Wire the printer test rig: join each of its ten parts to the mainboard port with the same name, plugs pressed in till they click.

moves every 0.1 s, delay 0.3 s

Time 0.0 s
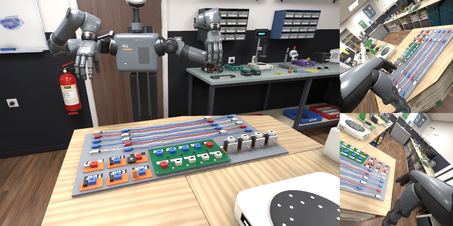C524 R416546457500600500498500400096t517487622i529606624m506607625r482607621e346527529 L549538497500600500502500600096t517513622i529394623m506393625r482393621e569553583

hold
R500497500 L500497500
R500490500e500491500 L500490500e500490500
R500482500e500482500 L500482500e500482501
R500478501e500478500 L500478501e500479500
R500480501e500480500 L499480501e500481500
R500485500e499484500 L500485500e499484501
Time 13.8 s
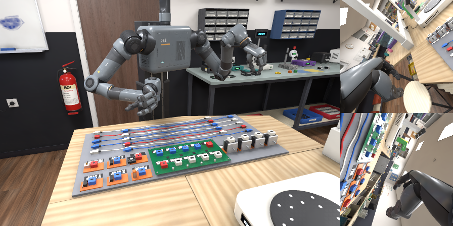C524 R466570412434516427571482432035t517509624i526576625m506544575r487540567e401572499 L613553503530595506443512581011t517474623i525436625m506456575r487460567e588575582

R497511506502509491500t500505500i499494500 L481522476502501493500
R497511506502509491500t500505500i500494500e512509505 L481523476501501493500
R497512506503509490500t500505500i500493500e512508505 L481523475501500493500
R497512505503509490500t500506500i500493500 L481523475501500493500
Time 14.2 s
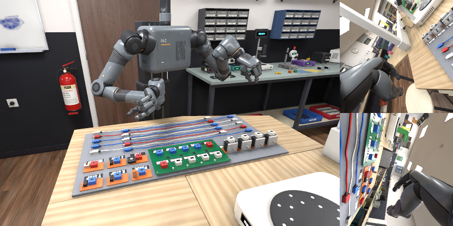C524 R465576415428529437558476422027t517512624i525569625m506544575r487540567e407578503 L606563493540591509444516581010t517473623i525435625m506456575r487460566e589575579

R496511505503509491500t500506500i500494500 L482522476501500494500
R496511505502509491500t500506500 L482522476502501494500
R497512505502509491500t500506500 L481522476502501493500
R497512505503509491500t500506500 L481523476501500493500
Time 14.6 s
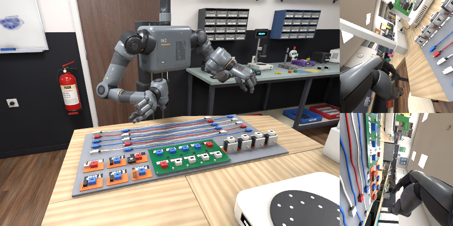C524 R463583418425544450540471413016t517519624i525560625m506544575r487540567e413582505 L597574480552585512447521582011t517473624i525435625m506456575r487460567e588576571

R496512505503509490500t500506500 L482523476501500493500e492501477
R496512505503510490500t500506500 L482523476501500493500e492500477
R497513504503509491500t500506500 L483524477501500493500
R497513504502508492500t500506500 L486523481501501495500
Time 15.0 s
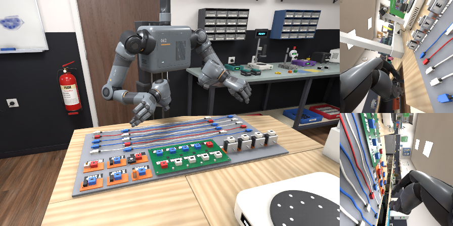C524 R462588420426555461526470408008t517525624i524556625m506544575r487540567e418585509 L590583471559579513449524583011t517473624i525435625m506456575r487460567e584577561

R497514504501506494500t500503499i500497499 L490521487501501497500
R498514503501504496500t500503500i500499500 L494517493500500498500
R499512502 L497513497
R500509501i500501500 L499509499
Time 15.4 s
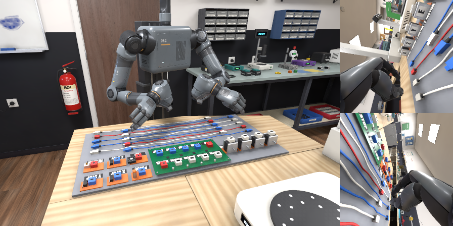C524 R460595423431568475506471404000t517534624i524556625m506544575r487540567e424588512 L582594460568572515452528583011t517473624i525435625m506456575r487460567e579578551

hold
hold
hold
R499505500
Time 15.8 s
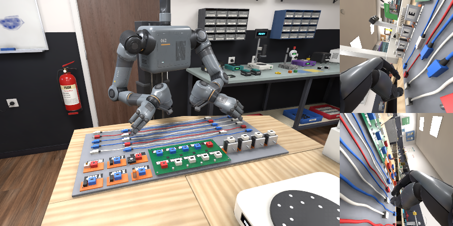C524 R460600424432570478502472404000t517536624i524555625m506544575r487540567e424588515 L580600458570570516452529583011t517473624i525435625m506456575r487460567e577578550

R498510500
R498512500
R499512500
R499510500
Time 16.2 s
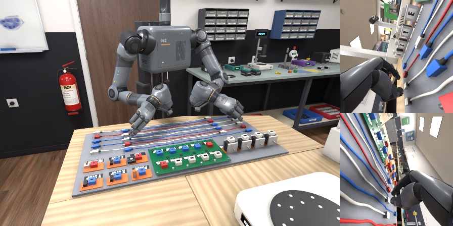C524 R460601424432570478502472404000t517536624i524556625m506544575r487540567e424588515 L580600458569570515452529583011t517473624i525435625m506456575r487460567e577578550

R499506500t499498500i500503500 L501501500
R498504499500500499500t501492500i501507500 L502506500500499500500
R496503498t501490500 L502510500500498500500
R493503498500500500500t502489500 L501512499
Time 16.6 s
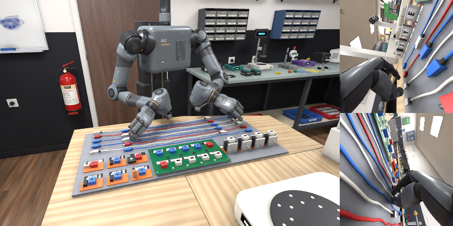C524 R459606424432570478502472404000t516537624i524556625m506544575r487540567e423587516 L580600458569570515452529583011t517473624i525435625m506456575r487460567e577578550

R490503498t502489501i500502500 L500512499
R489503498t502490501 L500509500
R490504498t503491502e491496500 L500508500t501500500
Rt503492502
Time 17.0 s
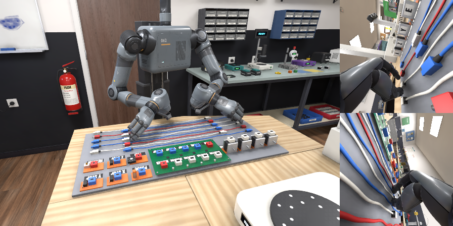C524 R459606424433571477502471404002t515535622i525562625m506544575r487540567e423587516 L581603458569570517451529582011t517473624i525435625m506456575r487460567e576579550

Rt502499502i500495500 Lt503497501i500504500
Rt502501502
Rt502501501i500495500 Lt504497501i500504500
Rt502503501i499495500 Lt504496500i500505500
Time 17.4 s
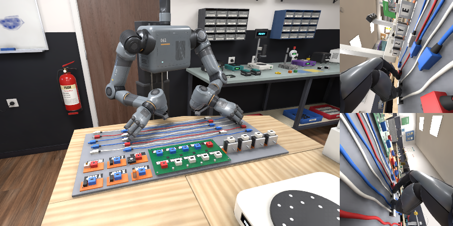C524 R455606423433570477502471404007t515530622i525563625m506544575r487540567e420586516 L581606458569570516451529582009t513471623i525435625m506456575r487460567e575579550

Rt503503499i500495498 Lt504495500
Rt504512496i499486494m500500498r500500498 Li500505500
Rt505521492i498478489m500500497r500500497 Lt504496499i500505498
Rt505523491i498477488m500500497r500500497 Lt505487495i499513494m500500497r500500498
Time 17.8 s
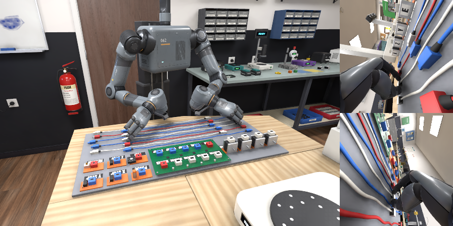C524 R455606423433570477502471404002t514533623i525559626m506544575r487540567e420586516 L581606458569570517451529582003t513468623i525440625m506456575r487460567e575579550

Ri498477488m500500497r500500497 Lt506478491i498522489r500500497
R499503499t506522492m500500497r500500497 L501504500501500501500t505477491i498524488m500500497
Rm500500497r500500497 Lm500500497r500500497
Lm500500497r500500497
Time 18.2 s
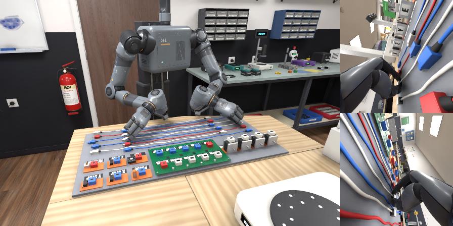C524 R455606423433570477502471404000t513535622i524556624m506544572r487540564e420586516 L581606458569570516451529582000t514465623i525442625m506456574r487460566e576579550

R499501500t508522492m500500497r500500497 L500502500t508480492m500500497r500500497
R500499500 L500500500m500500497r500500497
R501494500t509522492m500500497r500501497 L499495500
R502486500t508519494i498480491m500500497 L498487500m500500497r500499497
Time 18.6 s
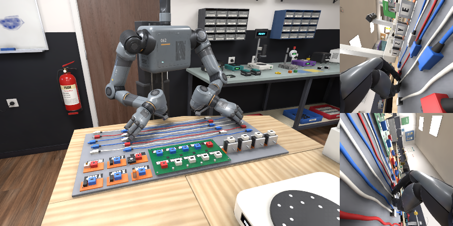C524 R455606423433570477502471404000t512535622i524556624m506544568r487540561e420586516 L581606457569570516451529582000t511463622i524442624m506456570r487460562e576579550

R503482501t508512497i499487495 L497482500t508486496i499517493m500500497e503496495
R505483502t507508498i499490496m500501498r500501499 L495483499t507493498i499510496m500500497r500499498e502496494
R504488501 L496488499m500499498r500499499e500498495
R502494500r500502499 L498494499r500499499
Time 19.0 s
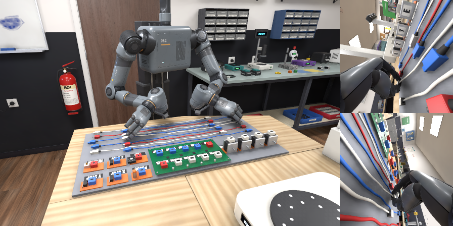C524 R455603423433570478502472404000t512535622i524556624m506544565r487541557e420586516 L581603457569571517451528582000t512463622i524443624m506456567r487459559e576579550

Rt503510497 Lr500499499
hold
hold
R506490499500502493500 L503491498497498505500
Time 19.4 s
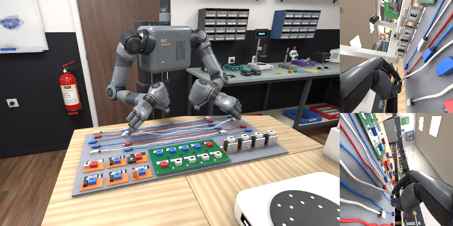C524 R457598423433571478502472404001t516533623i524557624m506545563r486542556e422587515 L579598457569571517451528582000t515466623i524442624m506455563r487458557e576578548

R512480497501505486500 L506482495494496511500t502490497
R515477496501506483500 L508478493493495513500
R516478496500507483500 L508479493493495513500
R517480495500507483500e525506484 L510480492492495512500
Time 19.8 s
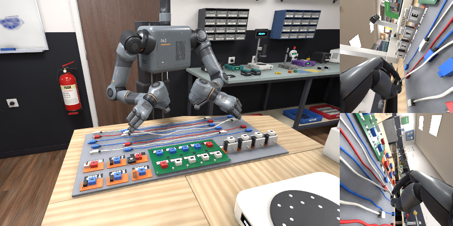C524 R457598423433571478501472404001t515533623i524557624m506545563r486543556e423588514 L579598457568571517450528582000t515466623i524442624m506455563r486457556e576578548

R518482495500507483500e518503477 L512482491492495512500
R520484494499508484500e520502479 L513483490492494512500
R521486494498509484500e527502486 L514484490492494512500
R522489494498509484500e530502491 L516486490492494511500
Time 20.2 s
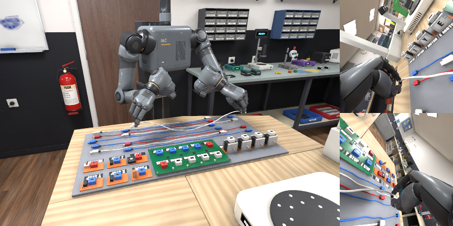C524 R465587421455588484483474405001t515533623i524557624m506545563r486543556e435591509 L583588453549586512438525574000t514465623i524442624m506455563r486457556e575578546

R523491493497509484500e529501492 L517488490491494511500
R524494493497509485500 L518490489491494511500
R524496493497509485500t502512497 L518492489492493511500
R524498492496510485500t501511497i499490496 L518493489492493510500
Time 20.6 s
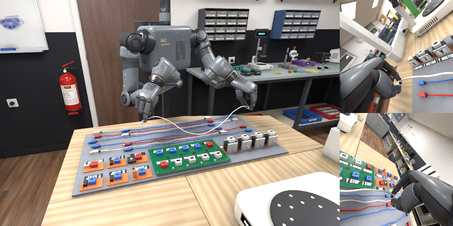C524 R475582419477596487465479409001t515533623i524557624m506545563r486543556e446592502 L588581449532595504427521565000t514465623i524442624m506455563r486457556e574577543

R524499492496511486500t502513496i499488495 L518493489491493510500e502495494
R524499493496511487500t504515495i499485494e513497492 L519495489491492510500e508493496
R524499494495512487500t505518494i499483493e507497489 L520496489491492510500e511492497
R524499493495512487500t505520493i498481491e506497488 L519496489491492509500e507494496
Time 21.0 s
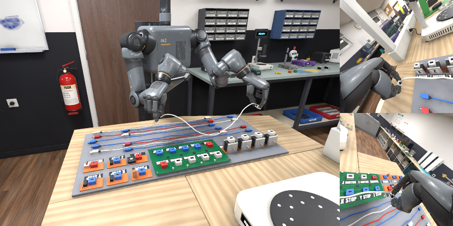C524 R487580415498599484448485416001t514533623i524557624m506545563r486543556e458591500 L596578443515599494418516555000t514465623i524442624m506455563r486457556e573576540

R525499493495512487500t505522492i498478490e510496491 L518495489490491509500e501496495
R525500494495513488500t506519493i499481491e513496493 L518496490490491509500e500496494
R526500494495513488500t507521492i498479489e511495490 L518496490491491508500e505494495
R526499494495514489500t508522491i498478488e510495488 L518496490491490508500e509492496
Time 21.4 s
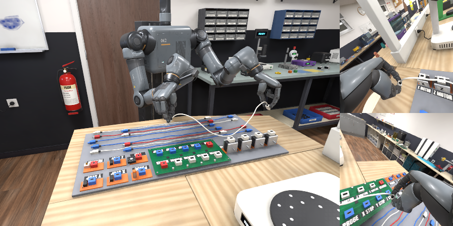C524 R497580412512597477433491427000t513534622i524556624m506545563r486543556e463590496 L603576438503599483411510544000t514465622i524442624m506455563r486457556e577572538

R525499493495514489500t508519493i499481491e510494487 L518496489491490508500e506492495
R526500493494514490500t508517494i499483492e512493488 L518496489491490507500
R526501494494515490500t508514496i499485494e513492487 L517496489491489507500
R526502494495515490500t507511497i499488495e514491487 L517496489491489506500
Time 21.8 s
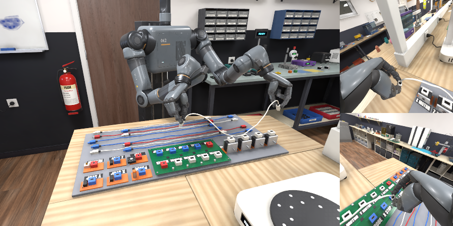C524 R510579408524590465417500444000t512535622i524556624m506545563r486543556e468588492 L611574433492594468404501528000t514465622i524442624m506455563r486457556e578570536

R526504494495515491500t506509498i499490496e515490487 L517497489492489506500e504492494
R526507494495515492500e516490488 L517497489492488506500e508490495
R525511494495516492500e515489489 L517496489491488506500e505491494
R523515495495516492500e515490491 L517496489492488505500
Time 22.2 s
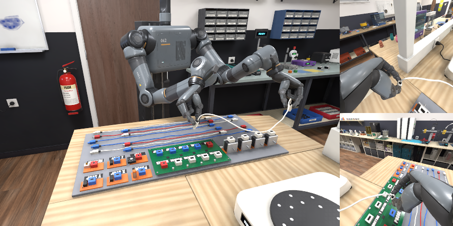C524 R520579405528584453408508461000t513535622i524557625m506545563r486543556e474585486 L618572428488589455401494514000t514465622i524442624m506455563r486457556e578567532

R520519496495515493500t503512496e513490492 L516496489492488505500
R517523496495514494500t503511497e511491493 L515496489492488504500e502489491
R514524497496511495500t503512497i499489496e508492493 L515496489493487504500t502490498i499509497e506487492
R510521498498506497500t504514495i499486494e505496495 L514497491494489503500e504488492
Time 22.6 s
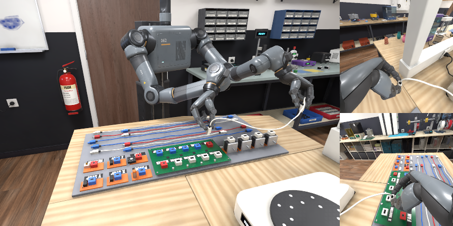C524 R532583402524576440403518484001t515533623i524557625m506545563r486543556e481580481 L626570422489581442401485498000t514465622i524442624m506455563r486457556e580563529

R506517498t505517494i499484493e502498498 L510497493495492502500
R502509499t504515495i499485494 L505498496497495501500
Rt504509497i499490496
hold
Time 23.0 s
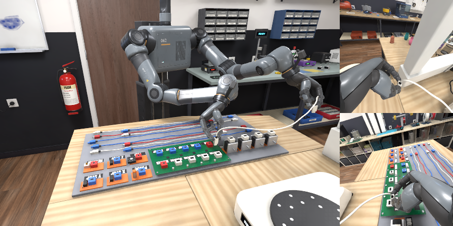C524 R539594400517570431403525501001t514534623i524557625m506545563r486543556e484577478 L634569416497573432405477480000t513465623i524442624m506455563r486457556e581558525

hold
hold
hold
hold
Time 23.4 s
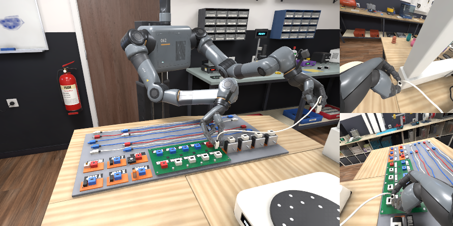C524 R540596400518570431403525501001t515533623i524557625m506545563r486543556e484577478 L635568415499571430406476476000t513465623i524442624m506455563r486457556e581556524

R501501494500501500500
R502503489499502499500
R502503488 L500500500
R501502491
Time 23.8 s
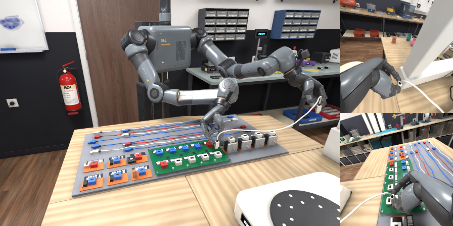C524 R540596400518570431403525501001t515533623i524557624m506545563r486543556e484577478 L635568415499571430406476476000t513465623i524442624m506455563r486457556e581556524

R500502496
R500503499
R500504500
R500505500500501499500
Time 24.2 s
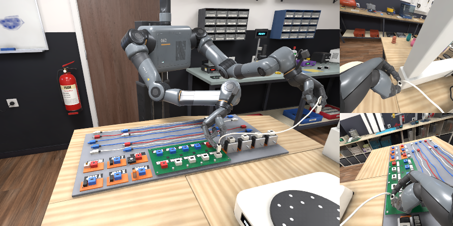C524 R540597395517570430403526503001t515533623i524557624m506545563r486543556e486574476 L635568415499571430406476476000t513465623i524442624m506455563r486457556e581556524

R500507499 L500500500
R499508498501501498500t503513496i499488495
Rt503516495i499486494
R500506499t503519494i499484493
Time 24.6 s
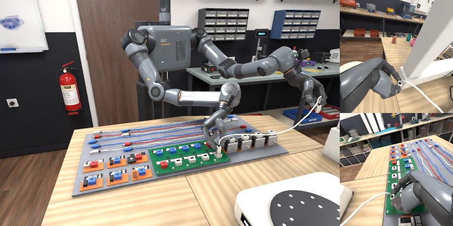C524 R540599395517569430404527503001t515533623i524556624m506545563r486543556e486574476 L635568415499571430406476476000t513465623i524442624m506455563r486457556e581556524

Rt503521493i498482492
Rt504523491i498480490
Rt505524491i498479490
hold
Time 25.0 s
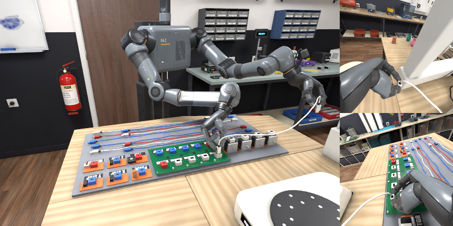C524 R540599395518569430404529504001t515533622i524556624m506545563r486543556e486574477 L635568416499571430406476477000t513465623i524442624m506455563r486457556e581556524

hold
R499507498502499500500
R498510497503499499500
R498513497
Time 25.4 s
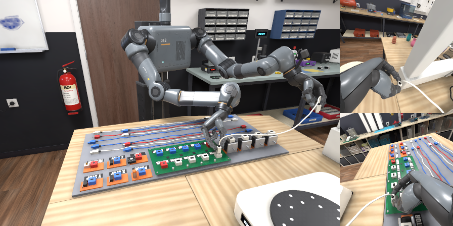C524 R540599395518569430404529504000t513534622i524555624m506545563r486543556e486574477 L635568416499571430406476477000t513465623i524442624m506455563r486457556e581556524

R498515497502501499500
hold
R499511497502500501500t506523491i498478489 L500502498501500501500
R500510497
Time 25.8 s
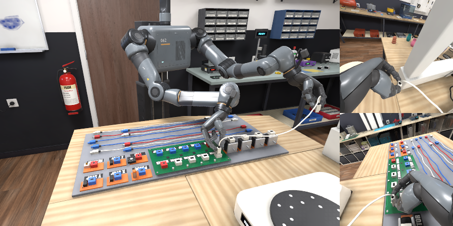C524 R540600394519570431405530503000t513534622i524555624m506545563r486543556e486575477 L635568416499571430406476477000t513465623i524442624m506455563r486457556e581556524

L501501497
hold
hold
R500509498
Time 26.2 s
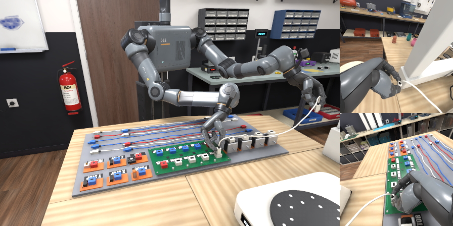C524 R540601394520570431405531504000t513534622i524555624m506545563r486543556e486575477 L634568416499571430406475476000t513465623i524442624m506455563r486457556e581556524

R500504499
R500500500t505518494i499483492
R500499500t502506499i500494498
Rt500499500i500501500
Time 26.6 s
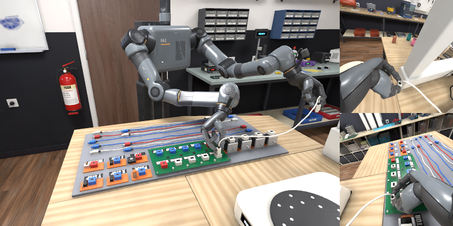C524 R540601394519570431405531504000t513534622i524555624m506545563r486543556e486575477 L635568416499571430406475476000t513465623i524442624m506455563r486457556e581556524

Rt500499500i500501500
Rt500498500i500501500
Rt501498500i500502500
Rt501496500i500505500m500500502r500499502
